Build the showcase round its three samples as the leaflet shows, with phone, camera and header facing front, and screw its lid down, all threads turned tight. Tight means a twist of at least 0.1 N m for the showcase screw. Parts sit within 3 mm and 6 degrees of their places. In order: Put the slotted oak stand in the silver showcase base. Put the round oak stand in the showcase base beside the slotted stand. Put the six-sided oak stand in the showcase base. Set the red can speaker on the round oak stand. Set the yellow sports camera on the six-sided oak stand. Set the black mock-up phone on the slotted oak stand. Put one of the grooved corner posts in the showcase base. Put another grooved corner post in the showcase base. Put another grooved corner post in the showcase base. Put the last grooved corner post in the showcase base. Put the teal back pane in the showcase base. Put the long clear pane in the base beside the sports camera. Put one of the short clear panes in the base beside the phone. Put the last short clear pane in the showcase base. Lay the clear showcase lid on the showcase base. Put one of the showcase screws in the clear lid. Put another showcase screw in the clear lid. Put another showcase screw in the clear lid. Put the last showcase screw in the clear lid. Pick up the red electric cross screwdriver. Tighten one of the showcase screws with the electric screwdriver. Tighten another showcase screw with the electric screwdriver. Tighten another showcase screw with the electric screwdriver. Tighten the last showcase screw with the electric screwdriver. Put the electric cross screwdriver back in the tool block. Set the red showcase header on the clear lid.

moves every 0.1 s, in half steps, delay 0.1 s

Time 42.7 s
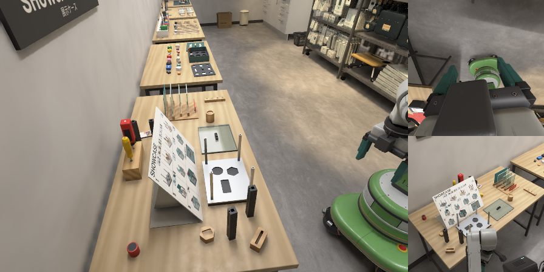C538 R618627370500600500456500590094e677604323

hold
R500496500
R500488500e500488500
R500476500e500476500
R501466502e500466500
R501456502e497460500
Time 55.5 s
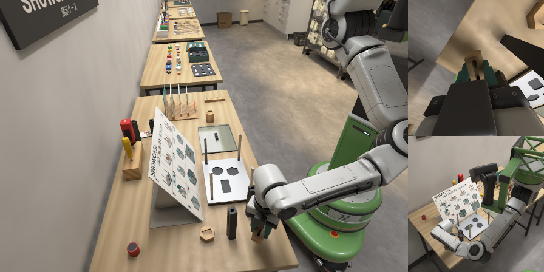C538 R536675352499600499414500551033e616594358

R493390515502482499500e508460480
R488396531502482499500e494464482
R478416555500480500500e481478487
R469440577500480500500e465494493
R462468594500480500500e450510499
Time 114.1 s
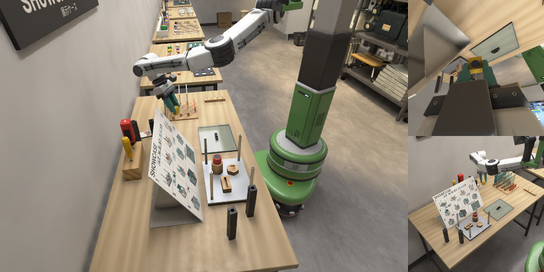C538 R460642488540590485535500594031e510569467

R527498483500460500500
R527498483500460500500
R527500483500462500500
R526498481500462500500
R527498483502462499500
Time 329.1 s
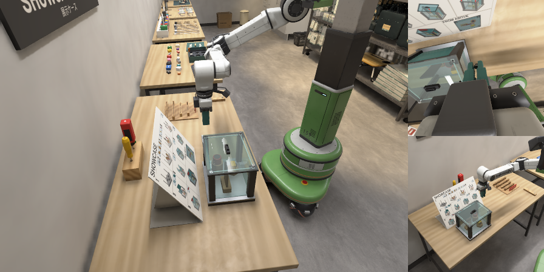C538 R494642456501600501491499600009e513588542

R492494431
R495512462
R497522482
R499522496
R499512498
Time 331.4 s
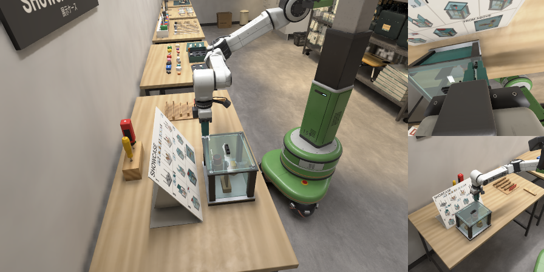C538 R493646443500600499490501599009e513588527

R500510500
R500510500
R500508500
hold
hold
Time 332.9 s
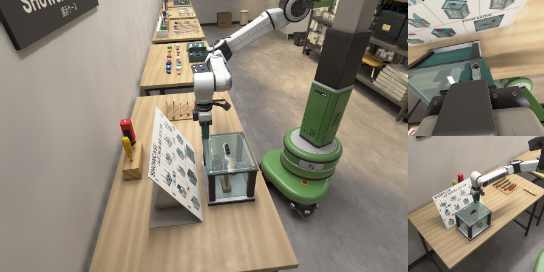C538 R494648443500600500490500599023e513589527

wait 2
R500476500
R501454502500500500516
R500448510
R499460523
R499482550e495498548
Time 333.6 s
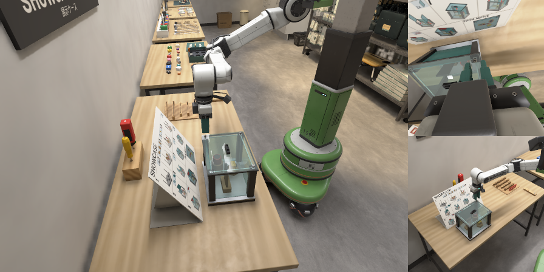C538 R494640445500600499490501599027e512587528

R499502577e501510573
R500514599e511520593
R500516609e518522600
R499516612e525518603
R498516613e531516601
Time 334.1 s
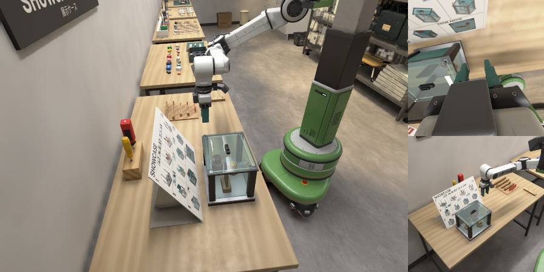C538 R493641468500600499490501599039e514589548

R498516613e537514599
R501516613502500499500e542510595
R501516613e545504593
R499516612e550500590
R498516613e553498587
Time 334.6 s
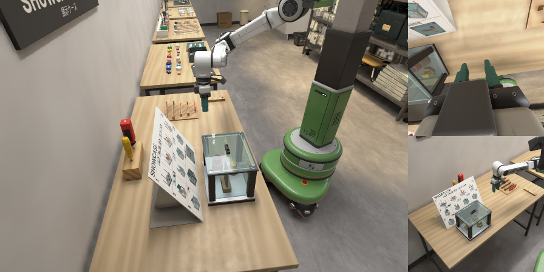C538 R493646498500600499490501599039e524593575

R498516613e557494582
R499516614e559492578
R499516612e560488573
R499516612
R499516612
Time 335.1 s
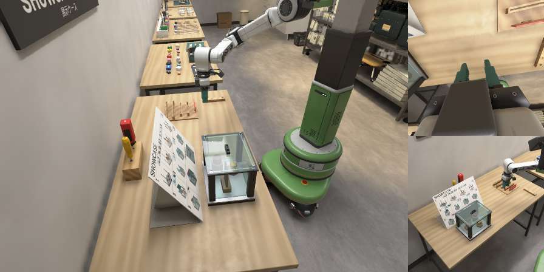C538 R493650528500600500490500599039e540591597

R505516612
R509516612
R518518610e571480550
R527518609e574478548
R539518605e581480543
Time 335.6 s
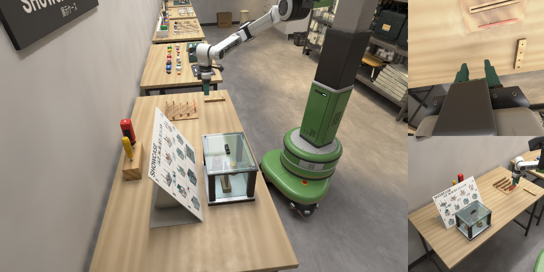C538 R496655558500600500490500599039e559588612

R547518602
R555518596
R561518594
R566518591502500499500
R567518589
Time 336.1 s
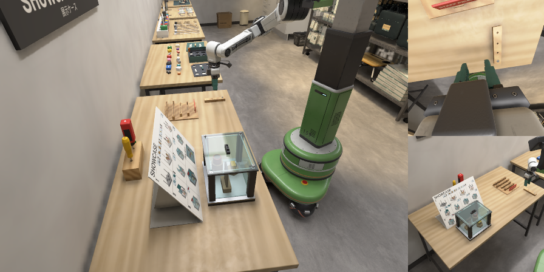C538 R510660584500600500490500599039e582583621

R567518589e584474513
R567518589e581472510
R567518589e578474505
R569518588e573474502
R567518589
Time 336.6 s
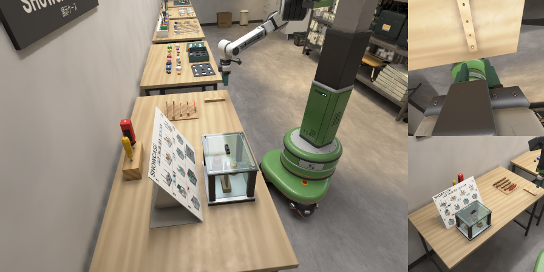C538 R528665608500600500490500599039e605577624

R567518589
R567518589
R567518589
R565518586
R560516580
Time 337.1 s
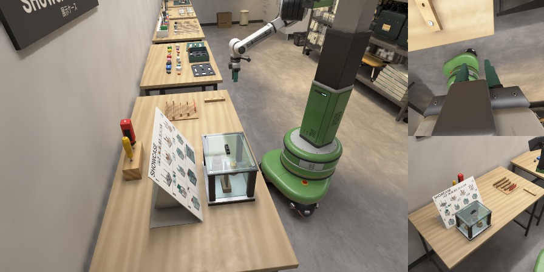C538 R546670632500600500490500599039e620571623

R547512562
R533508543
R516504523
hold
hold
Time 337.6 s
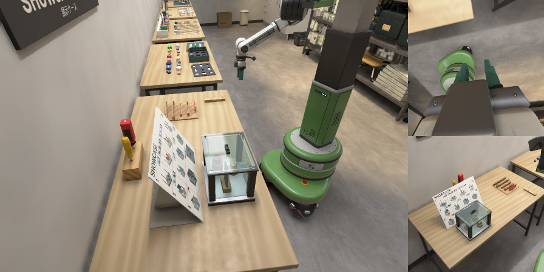C538 R556673644500600500490500599039e626569622

hold
hold
hold
R499500498
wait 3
B502501500
B507503500
B515507500
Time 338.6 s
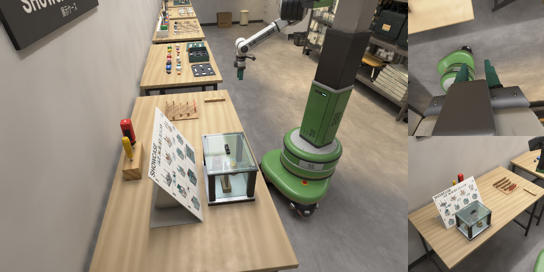C538 R555673643500600501490499599039e625569621

B523510500
B530513500
B535516500
B539518500
B542519500
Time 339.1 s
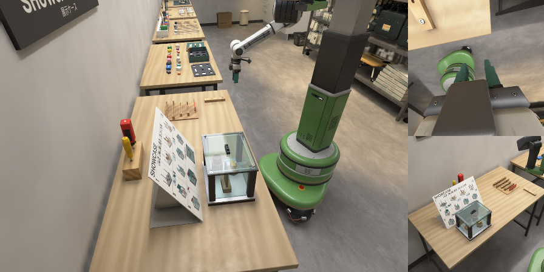C538 R544673630500600501490499599039e616569610

B543519500
B542518500
B540517501
B536516501
B531514500
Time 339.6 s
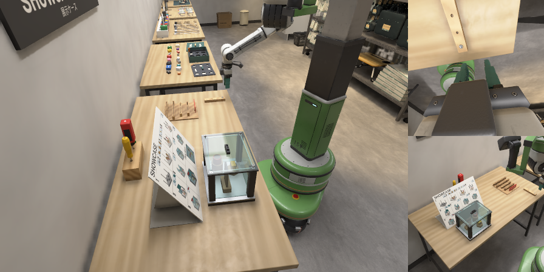C538 R528673611500600501490499599039e600569591

B524511500
B517508500
B509504500
hold
hold
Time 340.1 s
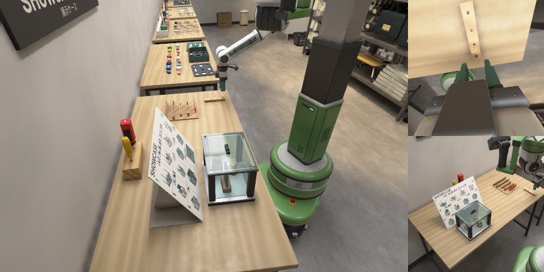C538 R521673603500600501490499599039e592569581

hold
hold
hold
R500512500
R501522502
R502524499
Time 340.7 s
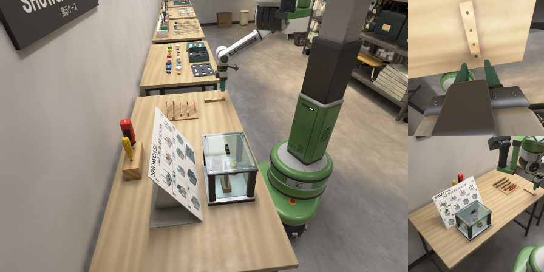C538 R522674603500600501490499599039e592570581

R500520500
R500512500
R501504502
hold
hold
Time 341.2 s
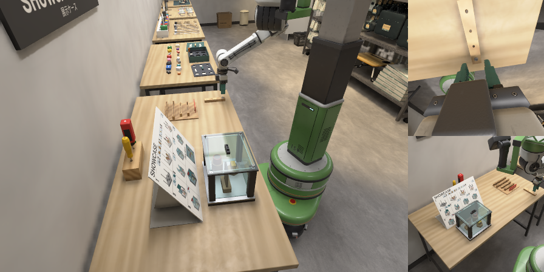C538 R522678603500600501489499599039e591573580

hold
R500522500
R501542502
R502550499
R500540500
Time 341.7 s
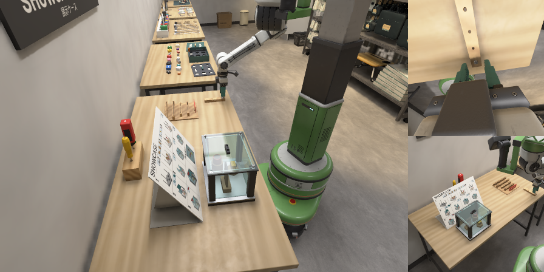C538 R522684603500600500490500599039e589576580

R500524500
hold
hold
R499500498500502500461
hold
hold
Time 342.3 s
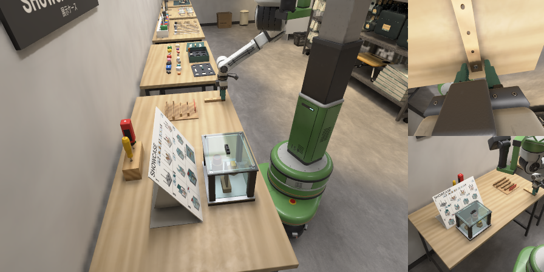C538 R522688603500600501490499600039e588580579

hold
hold
hold
hold
hold
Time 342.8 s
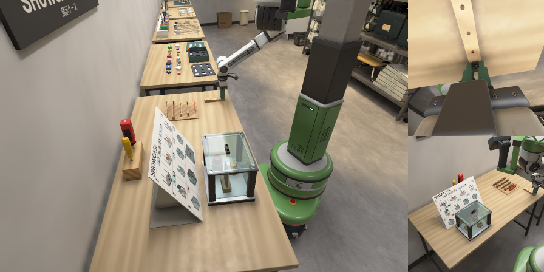C538 R522688603500600501490499600010e588580579

hold
hold
R500474500
R500450500
R498442494
R490448483
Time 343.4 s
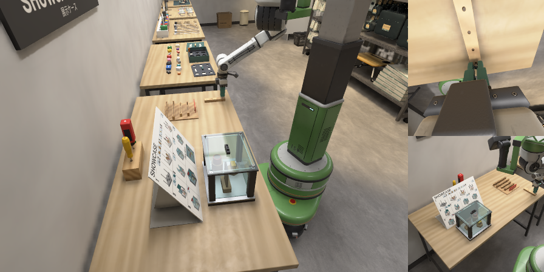C538 R522683603500600501490499600010e590577579

R473462460e500478507
R457474437
R446482418
R440482410
R437482407
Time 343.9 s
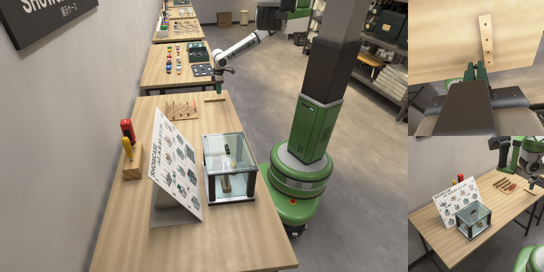C538 R514674591500600501490499600010e588574581

R439482409
R439482409
R439482406498498501500
R439480406
R439480409
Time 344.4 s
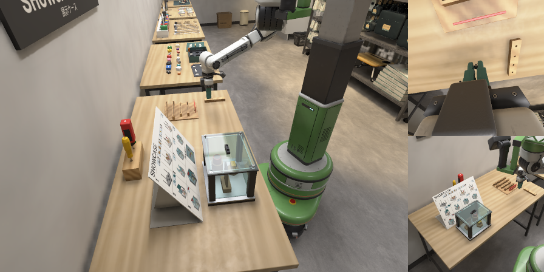C538 R497669566500600500490500599010e576580582

R439480409e422522495
R439482409e417522491
R437482407
R439482406
R440480407
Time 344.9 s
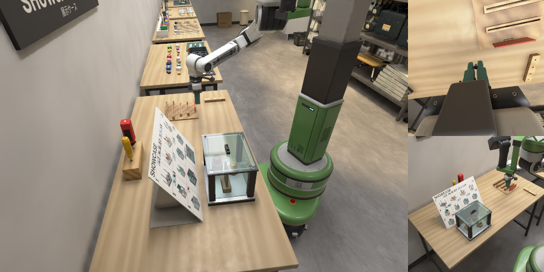C538 R481664541500600500490500599010e555587580

R440480407
R445480404
R453480401
R465480397e419514457
R480480394e425514455
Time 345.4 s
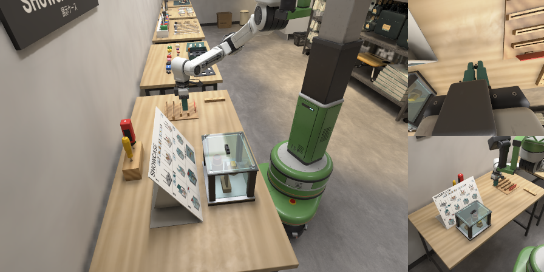C538 R466658516500600500490500599010e531593571

R495480390e435516451
R507480391e442520448
R521480393e450520448
R530480394
R537482394e453518442
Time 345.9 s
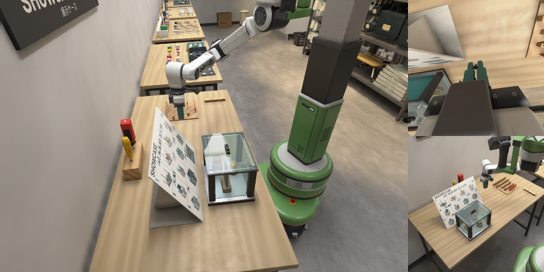C538 R465653487500600500490500599010e514597557

R538484396e441494446
R539482397e436486443
R539480397e430476437
R541482396498500501500e437486427
R539482397e438482419
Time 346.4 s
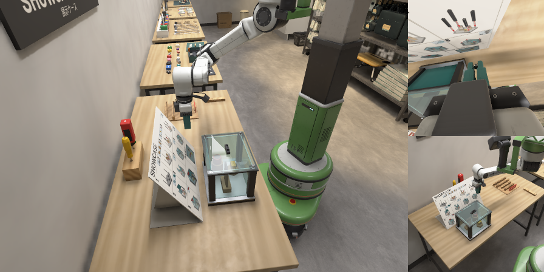C538 R475649459500600500490500599010e498597541

R539482397e441478412
R539482397e452486404
R539482397e465496397
R541482396e461476395
R538480396e464470393
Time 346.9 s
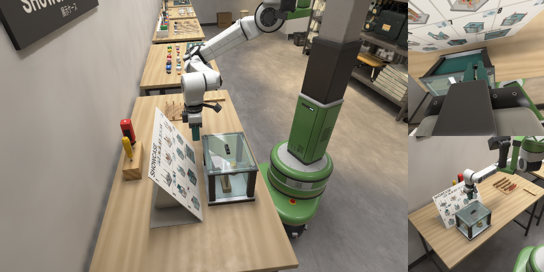C538 R485644432500600500490500599010e484593517

R538480396e480482391
R541482396e495494390
R539484400e501492396
R534492414e506494409
R525502432e509498431
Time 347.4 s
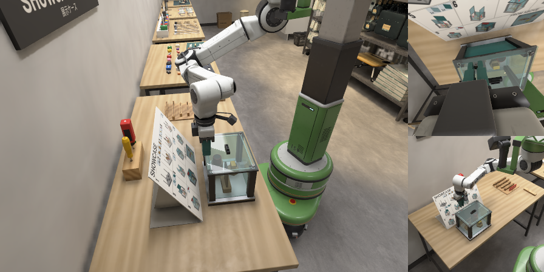C538 R496639404500600500490500599010e479588488

R515516459
R506526481
R503522493
R502510499
R500502500
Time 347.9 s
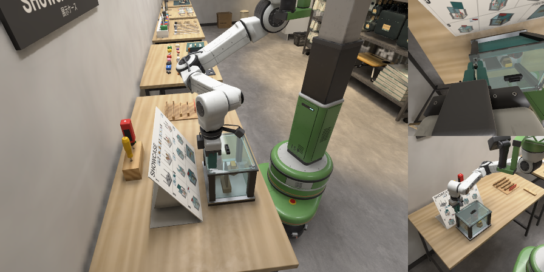C538 R499643394500600500490500599010e481589478

hold
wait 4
R498502501
R497506500
R496510501500500497500
R497510500
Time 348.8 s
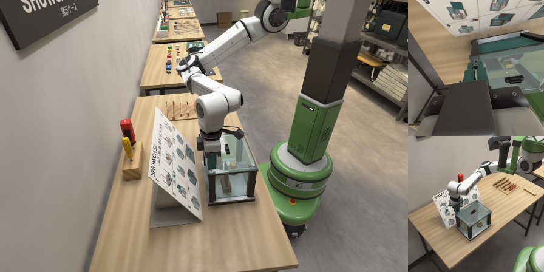C538 R499644394500600500490500599010e481590478

R500510500
R500510500
R500510500
R500512500
R501512502
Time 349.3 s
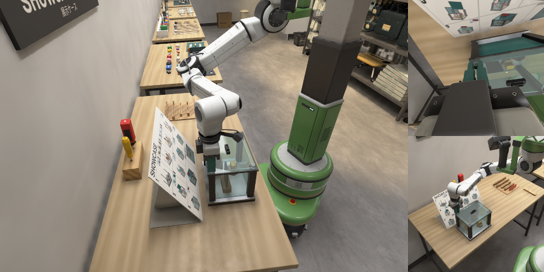C538 R498647394501600500490500599010e482591478

R501506502
R500500500
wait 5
R501500502500500500513
hold
hold
hold
hold
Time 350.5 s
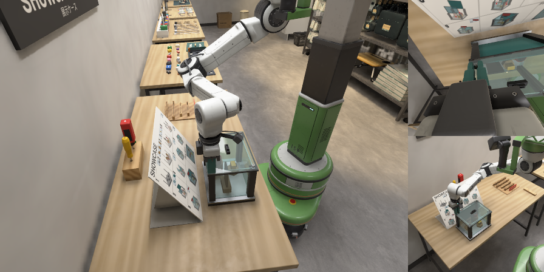C538 R498649393501600500490500599012e483592478

R500498500
hold
hold
R500476500
R500450500500504500500
R500424500500516500500e483468497
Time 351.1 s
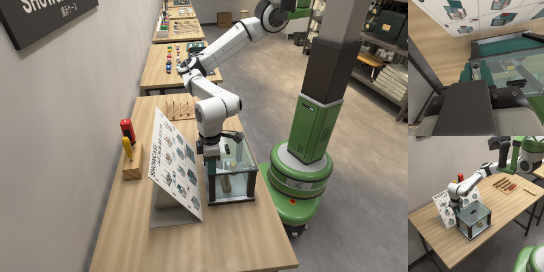C538 R499647394501600500490500599023e482591478

R497410502500526500540e470440497
R482412513500532500540e464428509
R466428525500534500540e464428526
R445454540500534500540e472450547
R426476554500534500540e483478565
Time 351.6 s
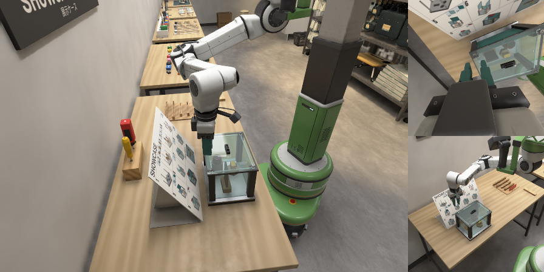C538 R495626396500600499513501599027e475577480

R416490561500532500539e491496573
R414494562502532499500e496500570
R414494562502532499500e498498566
R413496563500532500500e500498562
R413494563500532500500e501496559
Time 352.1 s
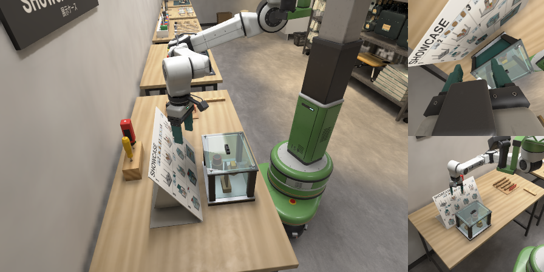C538 R474622412501600499542500591072e473574497

R413494561500534500500e502494550
R413494561501534502500e503494545
R413494563501532502500e503492542
R413494563501532502500e503492535
R413494561500532500500e502490530
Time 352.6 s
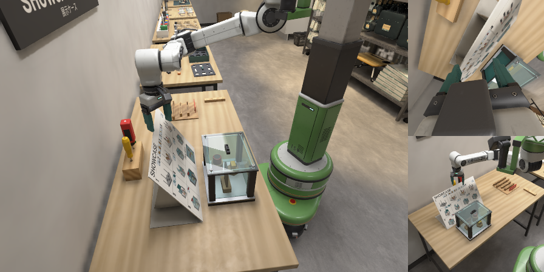C538 R450621428501600499567500574075e473572511

R413494561500532500500e502488526
R414494562501532502500e501490519
R414494562501532502500e501488514
R414494562500532500500e499486508
R413498561500534500500e498488501
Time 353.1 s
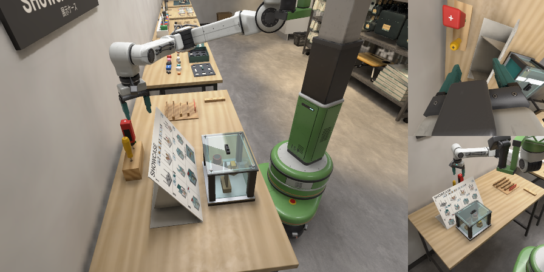C538 R427620445500600500586500551075e474570517

R420506556501534502500e496488495
R437528543501534502500
R458548531501532502500
R479552515501524502500
R492540506500514503500
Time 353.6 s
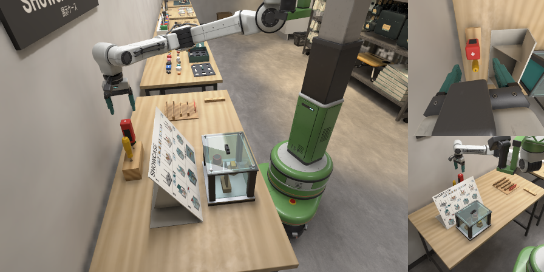C538 R409625458501600500598499522075e473569515

R498524501498508501500
R500510500
hold
hold
hold
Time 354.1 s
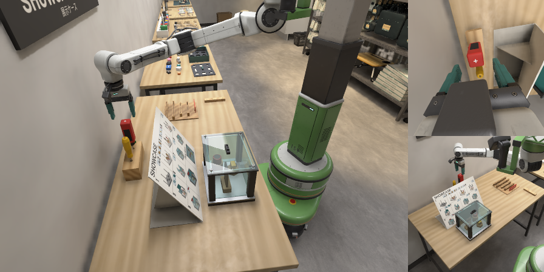C538 R407631459500600499599500515075e474573514

hold
R500516500
R500534503503502500500
R500544503e504514492
R500544500e504514492
R500544500e506520491
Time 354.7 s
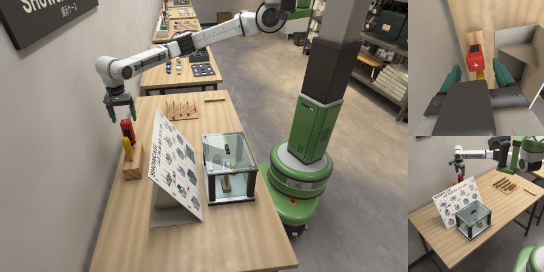C538 R407637459500600501599500514075e474575513

R501546502e506520491
R500544500
R500542500
R500540500
R501532502
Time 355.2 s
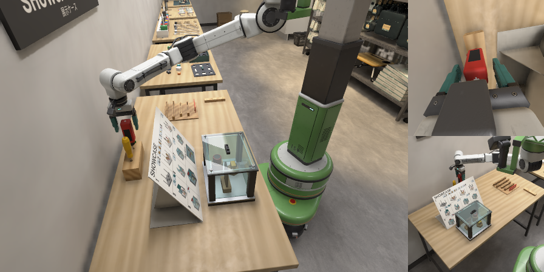C538 R407649459500600501599500514075e476580510

R500518500
hold
hold
R501498502500500500460
R501498502500500500460
